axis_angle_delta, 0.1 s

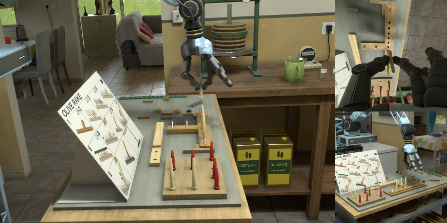R 875 62 197, 10 0 -99, 99 2 10, 3, tips 0 -15 175, 30 95 176, 0 12 178, -30 103 174. Base. Camera 835 -1228 565, -6 94 -34, 100 5 -5

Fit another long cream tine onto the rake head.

position: 0.2 0.6 -4.2; rotation: 0.69 -0.71 0.11 0.4; gripper: 0.0; thumb: 0.0 3.0 -1.7; index: 0.0 0.0 0.0; middle: 0.0 -4.6 -3.2; ring: 0.0 0.5 -0.3
base: 0.0 0.0 0.0
